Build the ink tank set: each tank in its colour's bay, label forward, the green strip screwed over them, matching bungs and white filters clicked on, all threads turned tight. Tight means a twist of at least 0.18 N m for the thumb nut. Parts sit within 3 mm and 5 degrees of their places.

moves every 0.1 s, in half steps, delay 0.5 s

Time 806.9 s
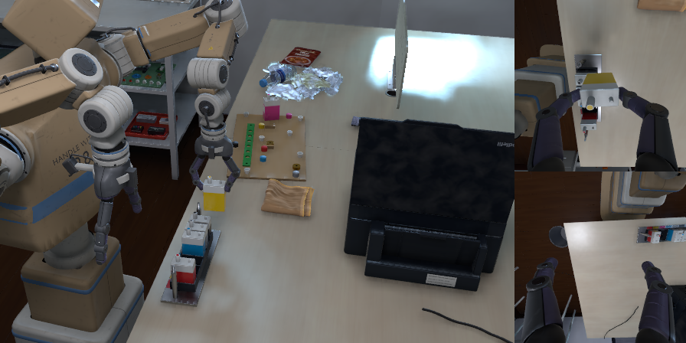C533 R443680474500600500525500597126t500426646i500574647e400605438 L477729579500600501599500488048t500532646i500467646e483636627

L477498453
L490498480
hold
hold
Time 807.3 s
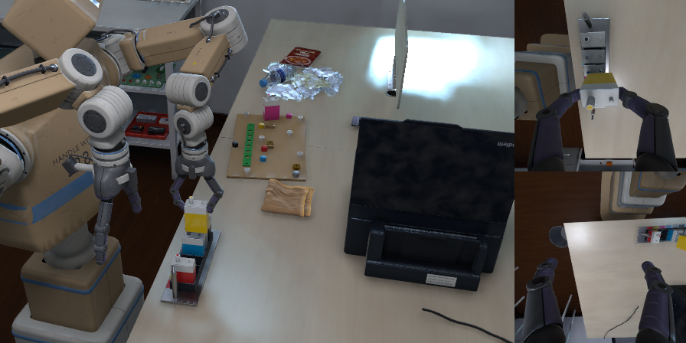C533 R443680474500600500525500597126t500426646i500574647e400605438 L467729557500600501599500486048t500532646i500467646e482637603

hold
hold
hold
L500498507
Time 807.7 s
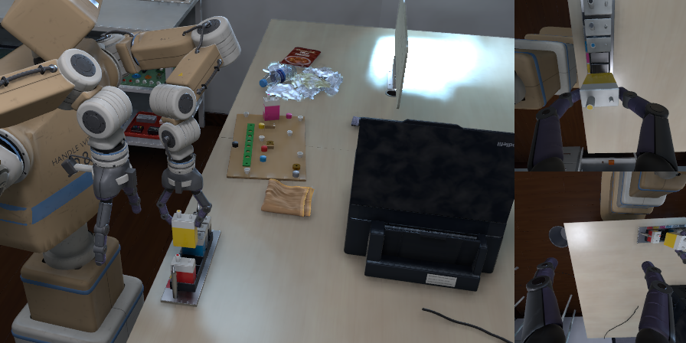C533 R443680474500600500525500597126t500426646i500574647e400605438 L463729546500600501599500485048t500532646i500467646e479637592

hold
hold
hold
hold
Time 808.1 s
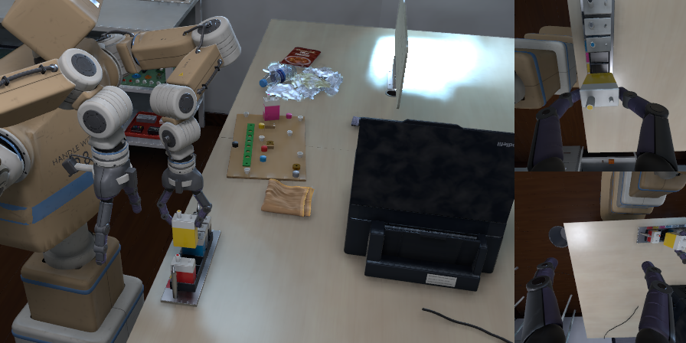C533 R443680474500600500525500597126t500426646i500574647e400605438 L463729546500600500599500485048t500532646i500467646e479637592

hold
hold
hold
L498514504498502501500
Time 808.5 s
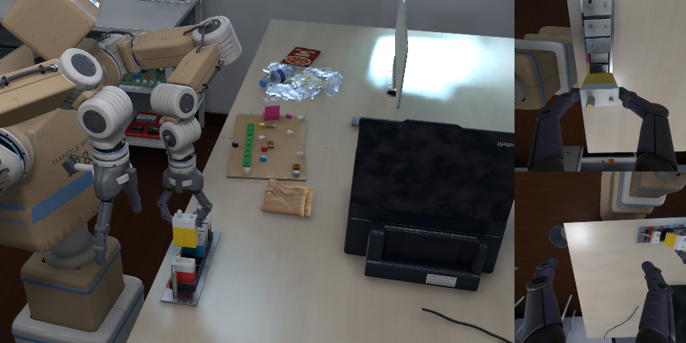C533 R443680474500600500525500597126t500426646i500574647e400605438 L463730547500600500599500485048t500532646i500467646e479638592

L498532504
L498540504
L499540503499502498500
L499540503e501524490
L498540501
L498540504
L498538504
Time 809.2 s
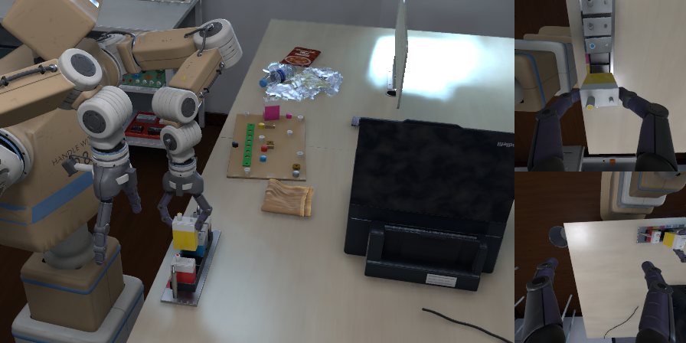C533 R443680474500600500525500597126t500426646i500574647e400605438 L463733547500600500599500484048t500532646i500467646e480640592

L499532503
L498522501
L498518501
L497516502
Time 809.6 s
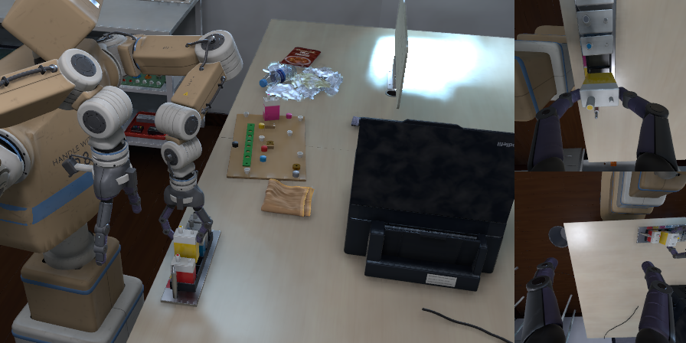C533 R443680474500600500525500597126t500426646i500574647e400605438 L463743547500600500599500483048t500532646i500467646e481646590

L498516504
L499516503
L499514503
L499510503
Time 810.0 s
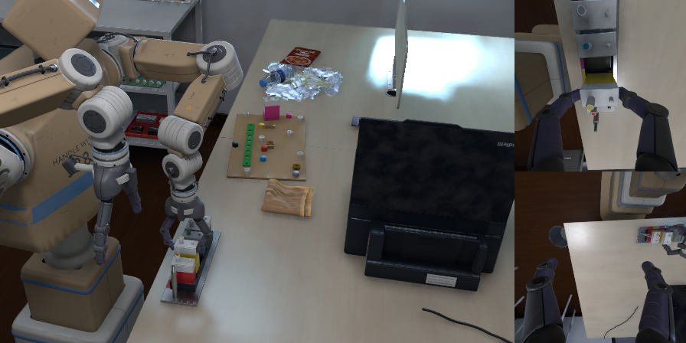C533 R443680474500600500525500597126t500426646i500574647e400605438 L463750547500600500599500483048t500532646i500467646e481652589

L498504501
hold
hold
hold
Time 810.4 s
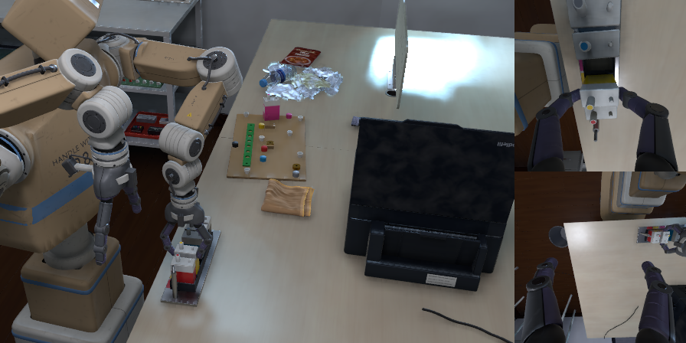C533 R443680474500600500525500597126t500426646i500574647e400605438 L463754547500600500599500483048t500532646i500467646e481655588

L499498503500498500500t500489498i500516497
L499498503500496500500t500501500i500501500
Lt500502500i500498500
L497492502500498500500t500504500i500496500
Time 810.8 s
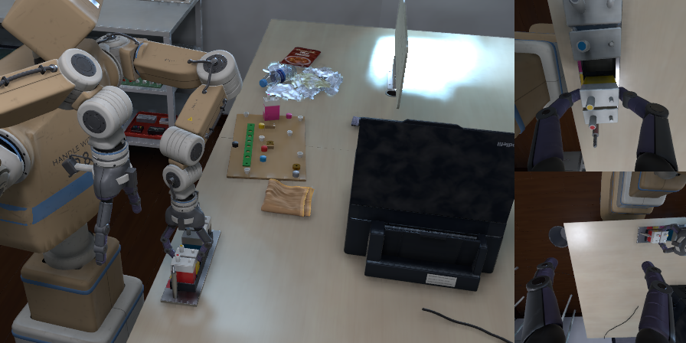C533 R443680474500600500525500597126t500426646i500574647e400605438 L463756547500600499599499483048t500532646i500467646e481656588

L498470504500498500500t500507500i500494500
L500444507t500507500i500494500
L510434530500498500500t500504500i500497500
L519436555500498500500t500501500
L531458580500496500500e520460585
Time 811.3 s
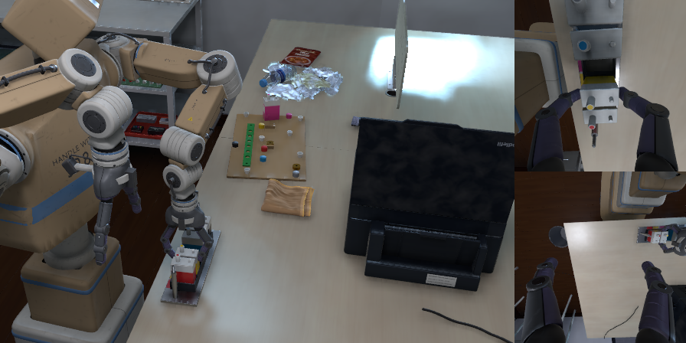C533 R443680474500600500525500597126t500426646i500574647e400605438 L463756547500600500599500485051t500534646i500466647e481656588

L535484594501494502500
L537496600501492502500
L538498602500492500500
L538498602500492500500
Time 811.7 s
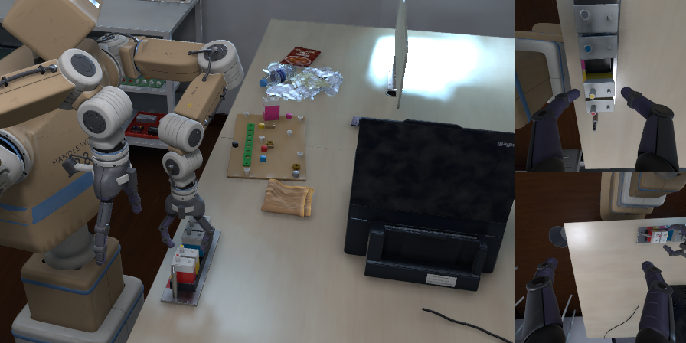C533 R443680474500600500525500597126t500426646i500574647e400605438 L464747549500600499599500486063t500541646i500460647e482650592

L537496600502490499500
L539498601502490499500e482496600
L537500598503490501500e476498592
L537500598503490501500e470502593
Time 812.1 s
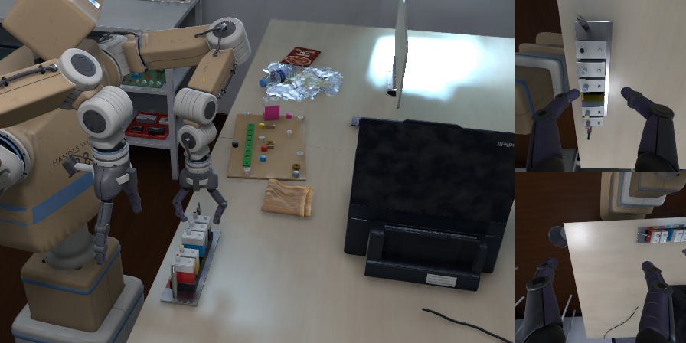C533 R443680474500600500525500597126t500426646i500574647e400605438 L471741568500600499600500490063t500540646i500460647e486644612

L537500600500490500500e461508594
L537500600500490500500e457510585
L538500602502488499500e455508574
L537500598502490499500
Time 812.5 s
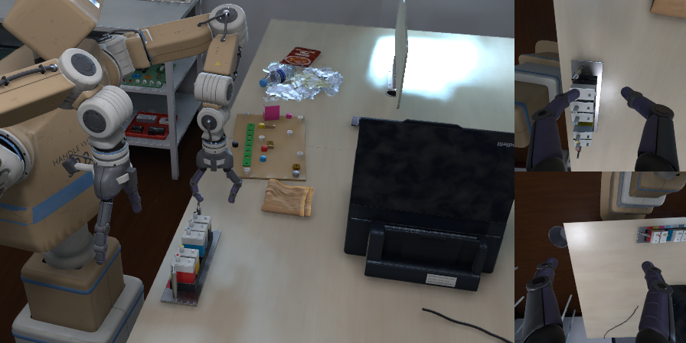C533 R443679474500600500525500597126t500426646i500574647e400605438 L479741589500600499600500497063t500540646i500460647e484644636

L539498596502490499500
L538498599502490499500
L538500599502490499500
L537500598502490499500
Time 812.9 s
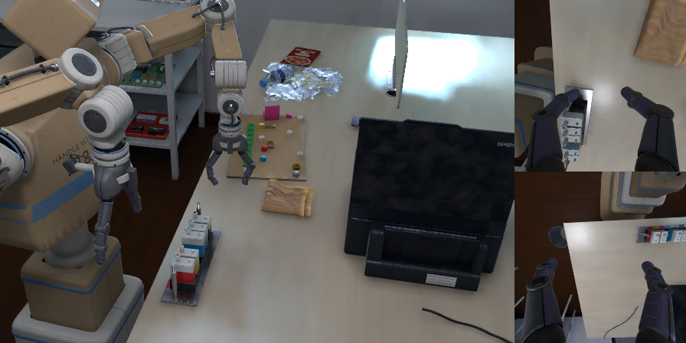C533 R443679474500600500525500597126t500426646i500574647e400605438 L488742611499600499600501504063t500540646i500460647e475645656

L537498598503492498500
L537498598503492498500
L536498591502492499500
L529498577502494499500
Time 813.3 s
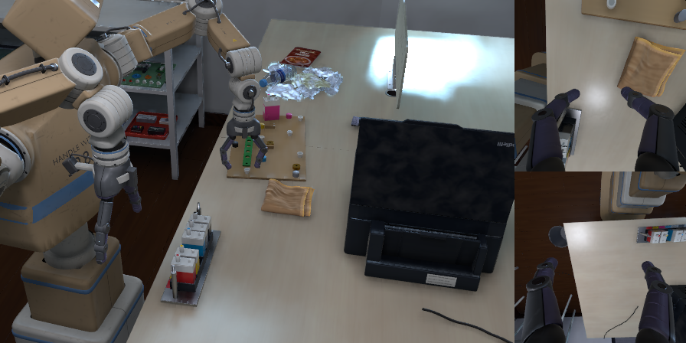C533 R443679475500600500525500597126t500426646i500574647e400605438 L496742632499600499599501512063t500540646i500460647e466648669

L523496557503496498500
L512496530
hold
hold
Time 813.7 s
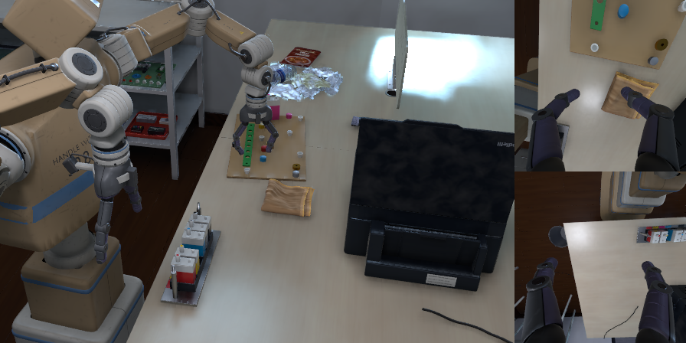C533 R443679475500600500525500597126t500426646i500574647e400605438 L504743653500600499598501519063t500540646i500460647e461651674

hold
L497496499
hold
B499504500
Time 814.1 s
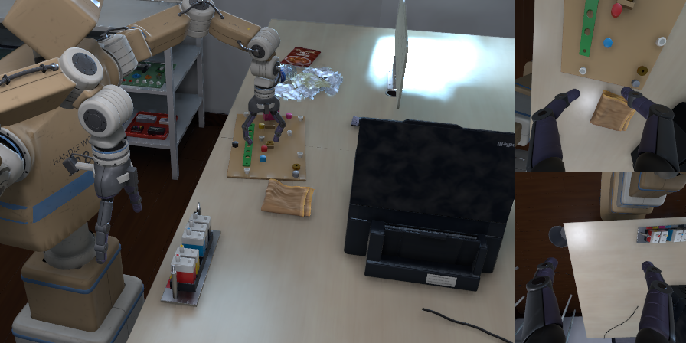C533 R443679475500600500525500597126t500426646i500574647e400605438 L510743666500600500598500522063t500540646i500460647e461651674

B498512500
B497521500
B495530500
B494538500
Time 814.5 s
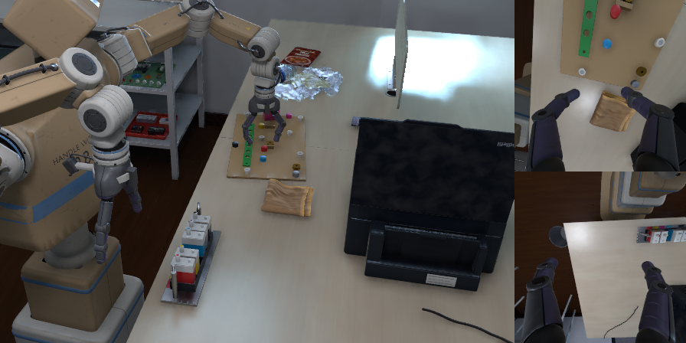C533 R443679475500600500525500597126t500426646i500574647e400605438 L510743666500600500598500522063t500540646i500460647e461651674

B493544500
B492550500
B491554500
B490559500
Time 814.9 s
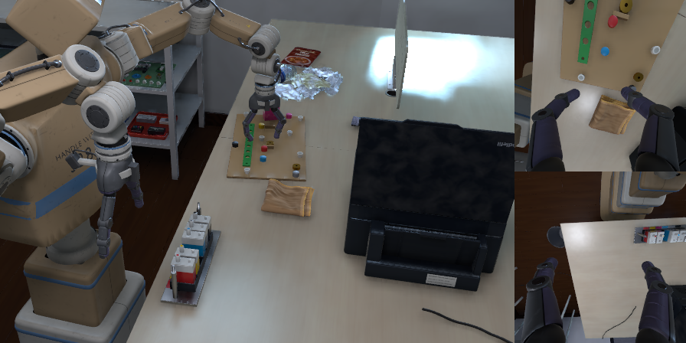C533 R443680480500600500525500597126t500426646i500574647e401605443 L510743672500600501598500522063t500540646i500460647e461651679

B490562500
B490563500
B490561500
B490560500
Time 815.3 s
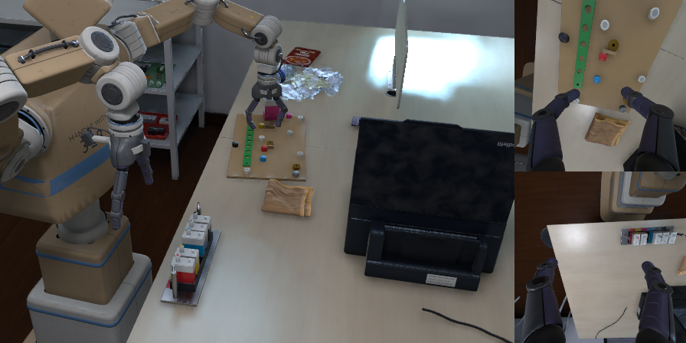C533 R445679500500600500525500597126t500426646i500574647e403605461 L512743692500600500598500522063t500540646i500460647e463651697

B491556500
B491553499
B492547499
B493540500
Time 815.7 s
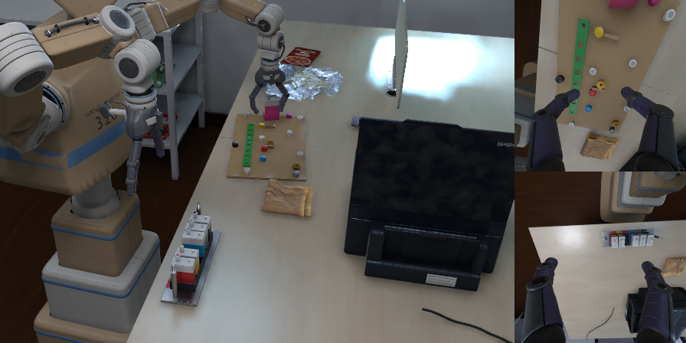C533 R448679527500600500525500597126t500426646i500574647e405605487 L515743719500600500598500522063t500540646i500460647e466651723

B495532501
B496524500
B498516500
hold
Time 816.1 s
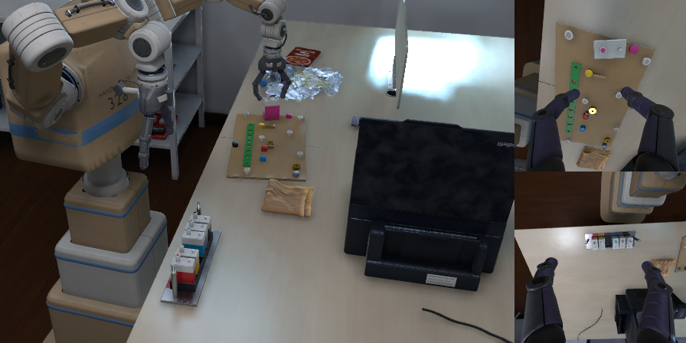C533 R450679551500600500526500597126t500426646i500574647e407605511 L517743742500600500598500522063t500540646i500460647e468651747

hold
hold
hold
hold
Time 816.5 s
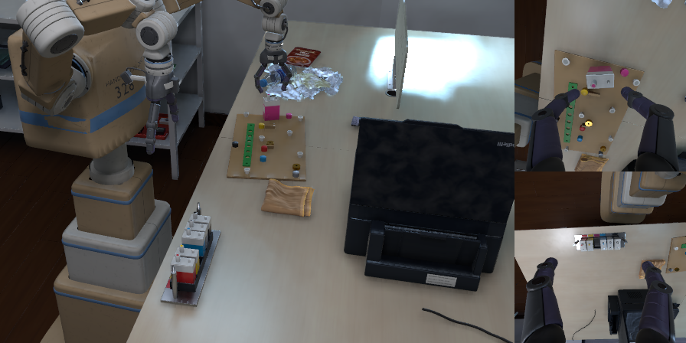C533 R451679563500600500526500597126t500426646i500574647e408605526 L518743755500600500598500522063t500540646i500460647e469651762

hold
hold
hold
hold
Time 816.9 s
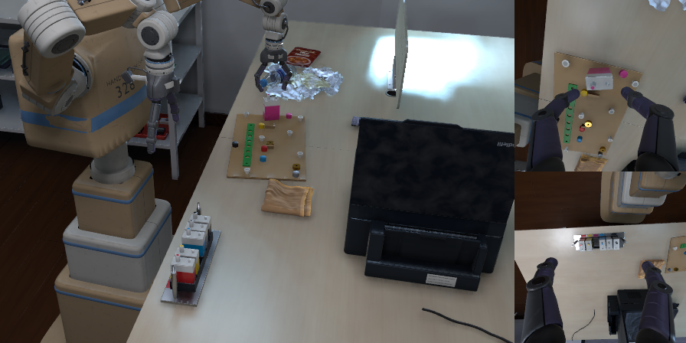C533 R451680564500600500526500597126t500426646i500574647e409605527 L519743755500600500598500522063t500540646i500460647e470651764

hold
hold
hold
hold
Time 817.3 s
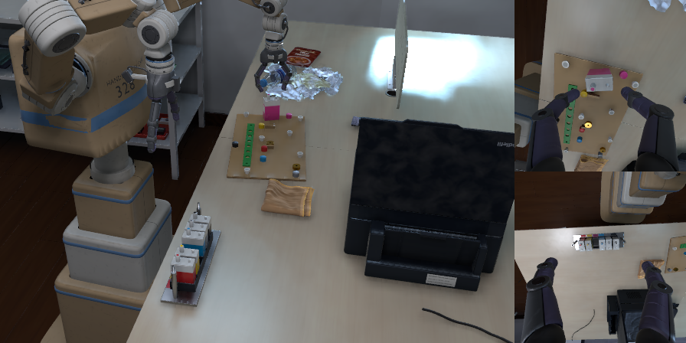C533 R452679564500600500525500597126t500426646i500574647e409605528 L518743756500600500598500522063t500540646i500460647e470651764

L496496498
L495496496
hold
hold
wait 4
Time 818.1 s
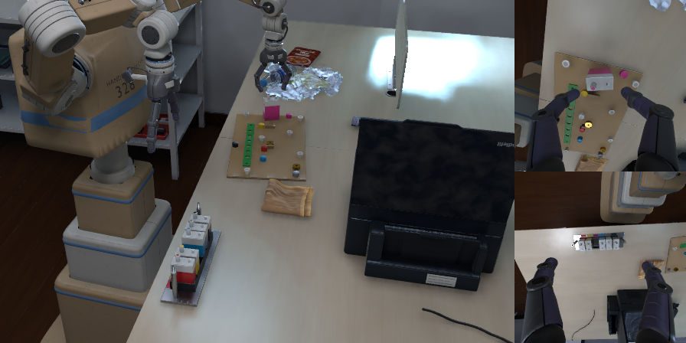C533 R452679564500600500525500597126t500426646i500574647e409605528 L518743756500600500598500522063t500540646i500460647e470651764

L498520497
L498544497e511530495
L499548498e512536492
L498542501e511528495
L497530499
L496520498
L498508497
L497500499
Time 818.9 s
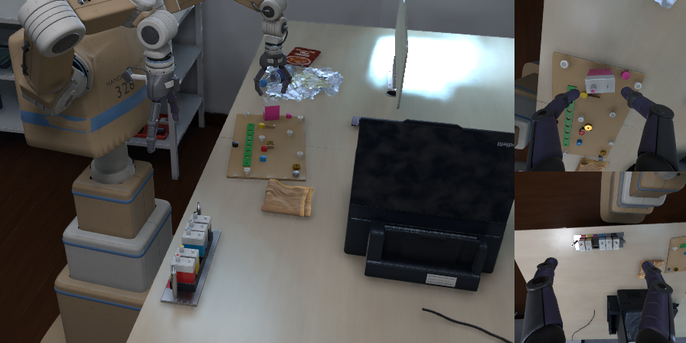C533 R451679564500600500525500597126t500426646i500574647e409605528 L518748755500600500598500522063t500540646i500460647e471654763

hold
L497496499
Lt500495500i500505500
hold
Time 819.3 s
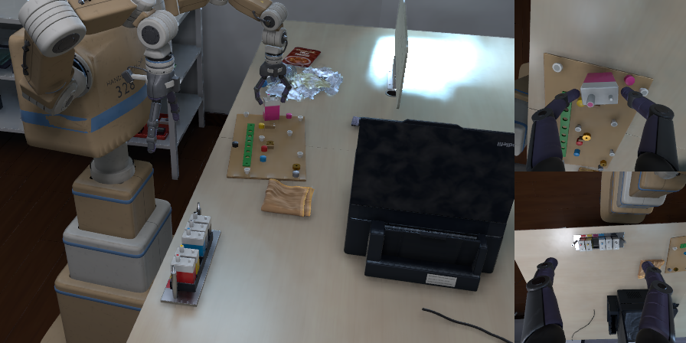C533 R452679564500600500525500597126t500426646i500574647e409605528 L518756755500600500598500522063t500540646i500460647e472658762

L497496499500502500500t500495500i500505500
L497496499500504500500t500495500i500505500
L499496498500504500500t500495500i500505500
Lt500495500i500505500
L497496499500502500500t500496499i500507499
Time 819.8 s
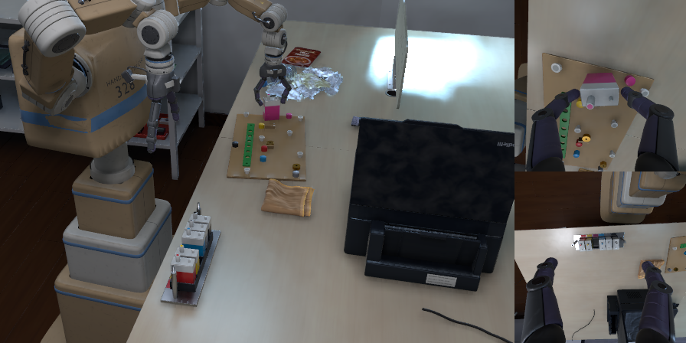C533 R452679564500600500526500597126t500426646i500574647e409605528 L518756755500600500598500522062t500540646i500461647e472659762

L497496499500504500500t500489497i500519495
L497496499500504500500t500481494i500529491
L498496497500504500500t500480494i500530490
L497490495t500479494i500531490
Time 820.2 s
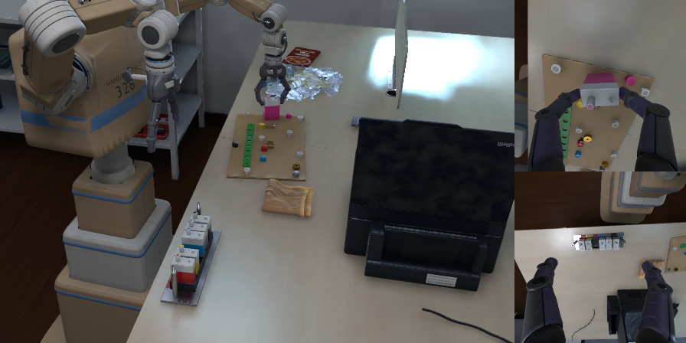C533 R452679564500600500525500597126t500426646i500574647e409605528 L518756755500600500598500520051t500534646i500466647e472659762

L493470485500504500500
L486450471500504500500
L474452438500506500500
L464466411500506500500
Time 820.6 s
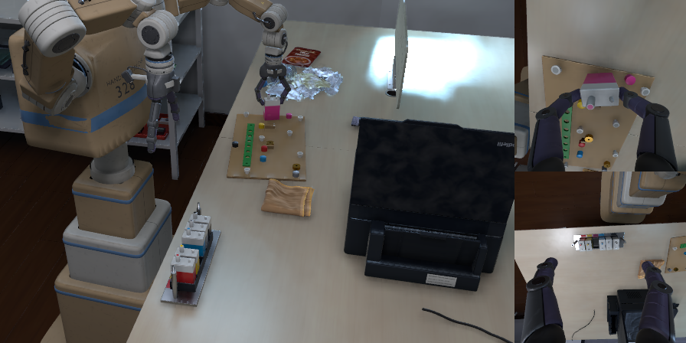C533 R452679564500600500525500597126t500426646i500574647e409605528 L518756755500600500598500518048t500532646i500467646e472659762

L458474399500506500500
L457476394500506500500
L456478392498508501500e530486469
L456480392498508501500e537482462
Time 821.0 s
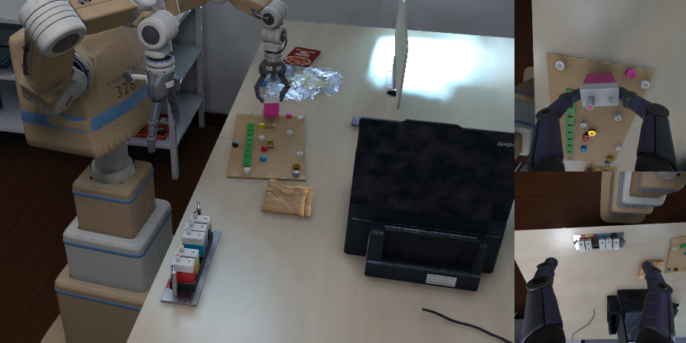C533 R452679564500600500525500597126t500426646i500574647e409605528 L517751752500600500599500515048t500532646i500467646e471657763

L456480392498508501500
L456478392498508501500
L456478392498510501500e549476432
L456478392499510503500e551466414
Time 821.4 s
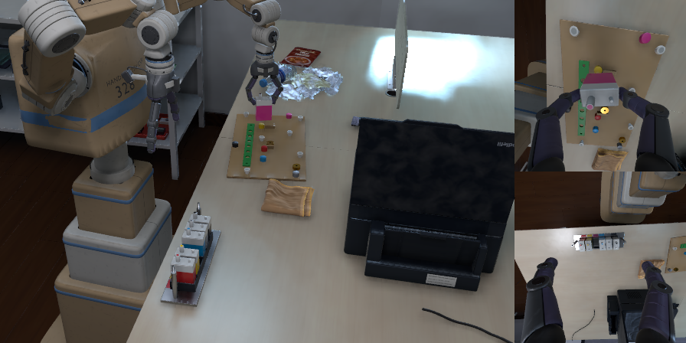C533 R452679564500600500526500597126t500426646i500574647e409605528 L510746733501600501599499510048t500532646i500467646e471655763

L457478394499510503500e548472412
L457480397498508501500e540480407
L456480395498508501500
L457480397498508501500
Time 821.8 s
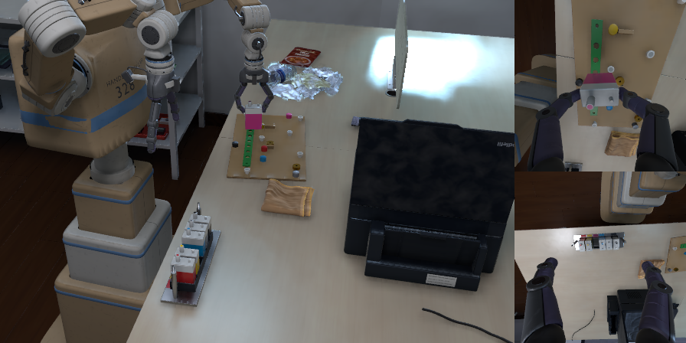C533 R452679564500600500525500597126t500426646i500574647e409605528 L501742710501600500600499504048t500532646i500467646e479651754

L457478394498510501500
L457478394498510501500e508472387
L456478395500508500500e497462385
L457478397500506500500e487472389
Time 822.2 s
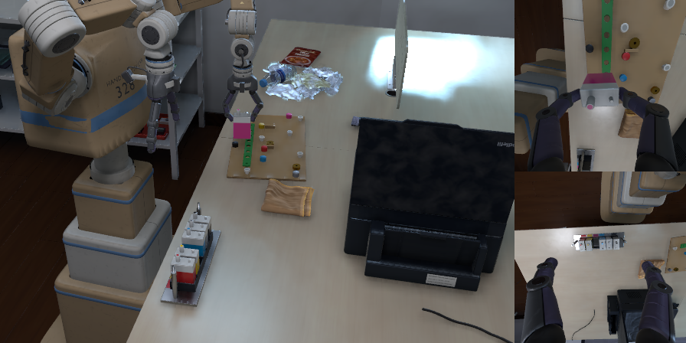C533 R452679564500600500526500597126t500426646i500574647e409605528 L492738687500600500600500497048t500532646i500467646e490645735

L459480396498506501500e482488395
L459480400498506501500e477490405
L465482417497506499500e476494423
L475486440497506499500
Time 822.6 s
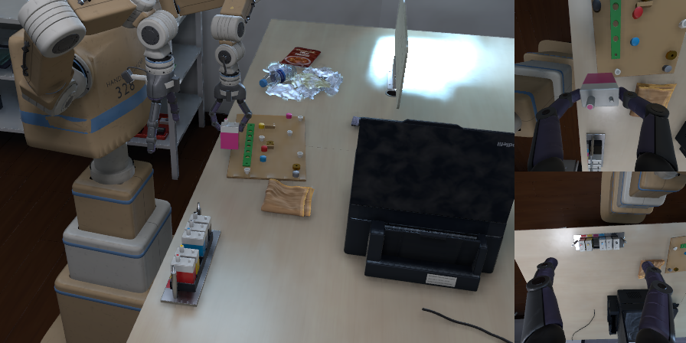C533 R452679564500600500526500597126t500426646i500574647e409605528 L484734665500600500600500490048t500532646i500467646e494641712

L487492468
hold
hold
hold
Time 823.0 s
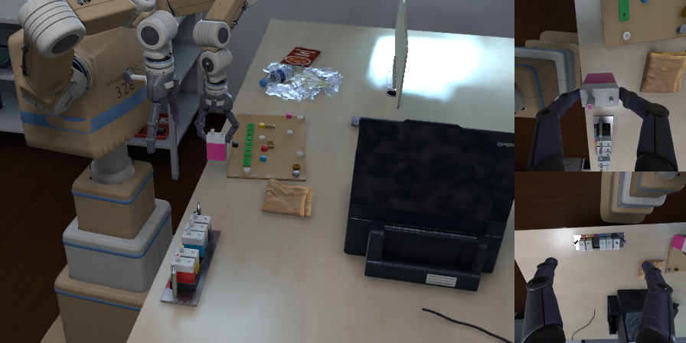C533 R451680564500600500525500597126t500426646i500574647e409605528 L475730643500600501599500486048t500532646i500467646e490636688

L498496504
hold
B500498500
B502490500
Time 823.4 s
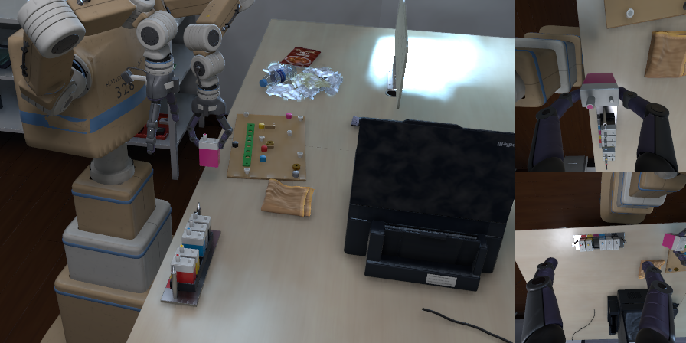C533 R451680564500600500526500597126t500426646i500574647e409605528 L472729634500600500599500483048t500532646i500467646e487636680

B504479500
B506467501
B507457501
L497496495502500499500 B509448501
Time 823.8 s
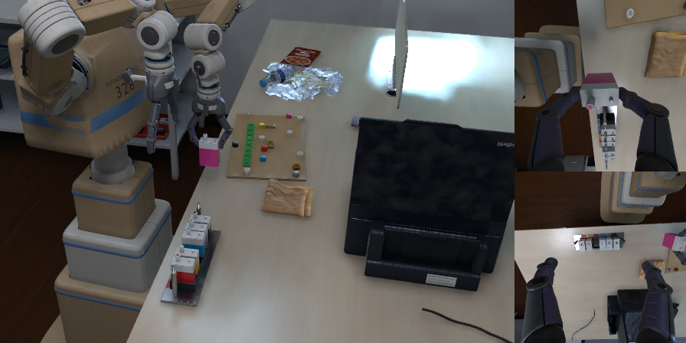C533 R451680564500600500525500597126t500426646i500574647e409605528 L472729634500600500599500483048t500532646i500467646e487636681

B510441501
B511438501
B511435501
L498498504 B511433501
